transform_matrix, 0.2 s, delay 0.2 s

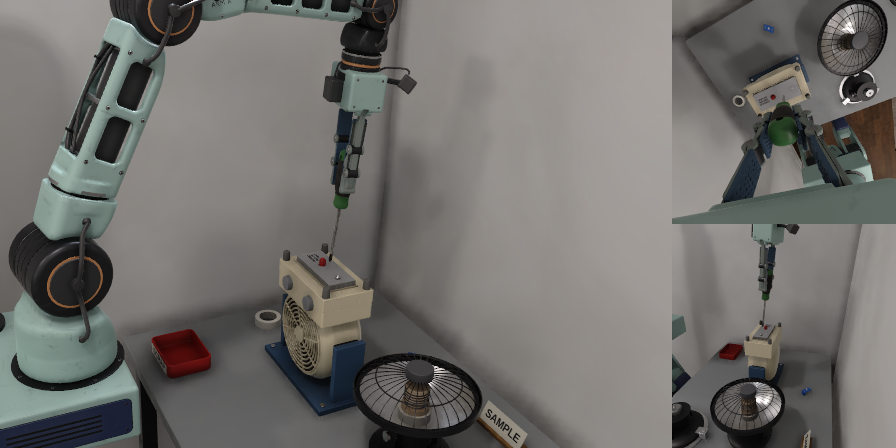R 501 80 406, -7 1 -100, -15 -99 0, 30. Base. Camera -111 -945 841, 47 79 -40, 87 -48 7
matrix: 0.986 -0.147 -0.072 0.501 -0.147 -0.989 0.013 0.080 -0.073 -0.002 -0.997 0.406; gripper: 0.030
base: 0.000 0.000 0.000

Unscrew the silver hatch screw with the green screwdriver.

matrix: 0.472 -0.881 -0.017 0.493 -0.881 -0.472 0.027 0.076 -0.032 0.002 -0.999 0.408; gripper: 0.021
